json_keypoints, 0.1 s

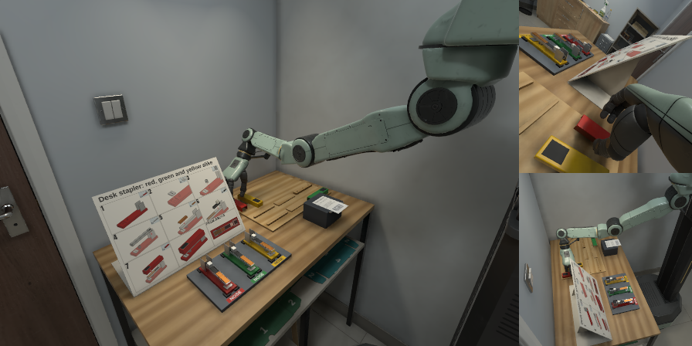R 748 22 840, 0 2 -100, -5 100 2, 44, tips 19 24 149, 31 87 150, 8 88 150, -13 49 80. Base. Camera -30 630 1383, 66 -63 -41, -70 -71 -2
{"arm": {"points": [747.7, 19.8, 959.7, 749.2, -10.0, 839.0, 746.1, 54.4, 840.4], "thumb": [19.2, 24.1, 148.5], "index": [30.5, 87.2, 149.9], "middle": [7.8, 88.1, 149.6], "ring": [-13.3, 48.5, 80.1]}, "base": [0.0, 0.0, 0.000]}

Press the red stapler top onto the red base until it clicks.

{"arm": {"points": [747.7, 19.7, 953.7, 749.2, -10.1, 833.1, 746.2, 54.4, 834.4], "thumb": [19.3, 24.0, 148.5], "index": [30.6, 87.6, 149.9], "middle": [7.8, 88.3, 149.6], "ring": [-13.3, 49.0, 79.8]}, "base": [-0.1, 0.0, 0.000]}
